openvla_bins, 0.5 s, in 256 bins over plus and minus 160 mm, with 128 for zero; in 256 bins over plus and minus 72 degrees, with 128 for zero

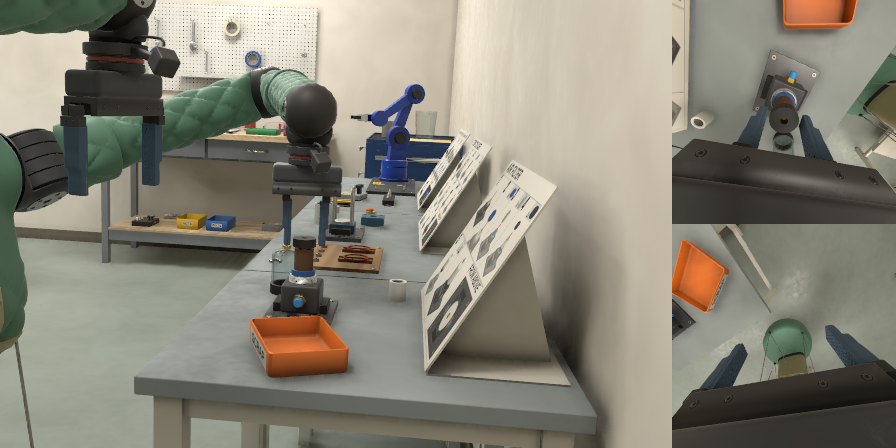R -251 -51 828, -4 98 17, -41 14 -90, 110. L -52 22 1196, -5 98 17, -100 -4 -6, 46. Camera 1166, 5 -98 -17

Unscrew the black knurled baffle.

128 128 128 128 128 128 255 128 128 128 123 233 146 106
